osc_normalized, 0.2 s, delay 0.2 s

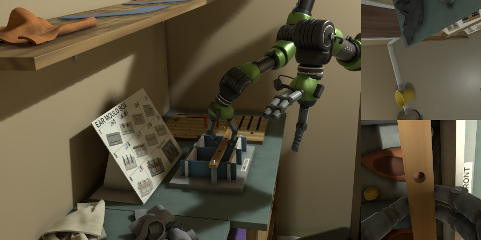R 595 -45 92, -6 6 -100, -82 56 8, 20, tips 0 -18 145, 12 19 146, -12 19 146. L 684 498 324, 66 30 -69, -63 -29 -72, 126, tips 0 75 145, 12 -74 147, -12 -74 147. Base. Camera 1222 1357 690, -30 -90 -31, -94 33 -5

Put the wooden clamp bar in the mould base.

[0.000, 0.000, 0.000, 0.000, 0.000, 0.000, 0.60, 0.000, -0.085, 0.024, 0.000, 0.079, 0.020, 0.000, 0.080, 0.023, 0.000, 0.000, 0.000, 0.000, 0.000, 0.000, -1.00, 0.000, 0.000, 0.000, 0.000, 0.000, 0.000, 0.000, 0.000, 0.000, 0.000, 0.000, 0.000]
